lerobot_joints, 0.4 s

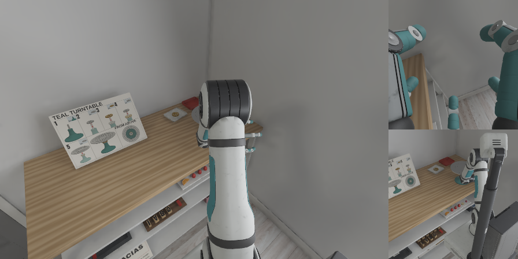R joints 32 31 117 -98 66 -56, 400 -483 198, -21 -94 -28, -32 34 -89, 119, tips 0 -68 147, 64 -21 146, 40 55 146, -39 55 147, -64 -21 146. Torso joints 702. Base. Camera 11 134 799, 62 -46 -64, -59 -81 0
{"j1.pos": 32.3, "j2.pos": 31.2, "j3.pos": 116.7, "j4.pos": -97.8, "j5.pos": 66.2, "j6.pos": -55.9, "grip.pos": 75, "thumb_x.pos": 0.0, "thumb_y.pos": -67.6, "thumb_z.pos": 146.5, "index_x.pos": 63.6, "index_y.pos": -20.7, "index_z.pos": 146.4, "middle_x.pos": 39.5, "middle_y.pos": 54.6, "middle_z.pos": 146.3, "ring_x.pos": -39.3, "ring_y.pos": 54.7, "ring_z.pos": 146.7, "little_x.pos": -63.8, "little_y.pos": -20.8, "little_z.pos": 146.4, "t1.pos": 702.3, "forward.pos": 0.0, "left.pos": 0.0, "turn_left.pos": 0.0}

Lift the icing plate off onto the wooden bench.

{"j1.pos": 26.3, "j2.pos": 34.7, "j3.pos": 117.4, "j4.pos": -114.1, "j5.pos": 67.8, "j6.pos": -39.1, "grip.pos": 75, "thumb_x.pos": 0.0, "thumb_y.pos": -67.1, "thumb_z.pos": 146.2, "index_x.pos": 63.8, "index_y.pos": -20.8, "index_z.pos": 146.3, "middle_x.pos": 39.9, "middle_y.pos": 54.3, "middle_z.pos": 146.1, "ring_x.pos": -39.9, "ring_y.pos": 54.3, "ring_z.pos": 146.1, "little_x.pos": -63.9, "little_y.pos": -20.9, "little_z.pos": 146.3, "t1.pos": 702.4, "forward.pos": 0.1, "left.pos": 0.0, "turn_left.pos": 0.0}
